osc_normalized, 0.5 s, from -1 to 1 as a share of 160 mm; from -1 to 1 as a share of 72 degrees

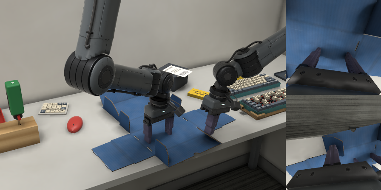R 19 -82 843, -1 20 -98, -2 98 20, 0. L 123 58 815, 0 0 -100, -2 100 0, 80. Base. Camera -701 687 1518, 73 -50 -47, -56 -83 1

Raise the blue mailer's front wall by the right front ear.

[-0.255, -0.299, 0.082, -0.124, -0.057, -0.007, 1.00, 0.000, 0.000, 0.000, 0.000, 0.000, 0.000, -0.71, 0.000, 0.000, 0.000]
